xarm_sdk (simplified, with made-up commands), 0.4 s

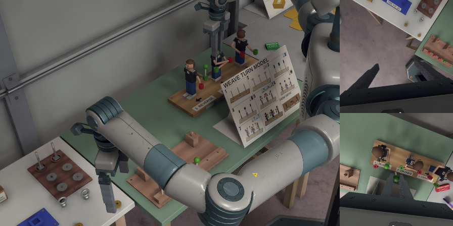R 447 -474 236, -1 -1 -100, -47 -89 1, 20. L 628 427 381, 0 0 -100, 0 -100 0, 128. Base. Camera 304 1227 1357, 16 -74 -65, -98 -17 -5
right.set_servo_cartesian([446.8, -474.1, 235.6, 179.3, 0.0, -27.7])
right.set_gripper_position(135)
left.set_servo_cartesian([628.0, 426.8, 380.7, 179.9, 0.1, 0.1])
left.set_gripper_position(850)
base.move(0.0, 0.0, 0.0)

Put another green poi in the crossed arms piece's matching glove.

right.set_servo_cartesian([448.1, -504.1, 217.6, 178.7, -0.8, -27.7])
right.set_gripper_position(81)
left.set_servo_cartesian([628.2, 426.8, 380.5, 180.0, 0.1, 0.1])
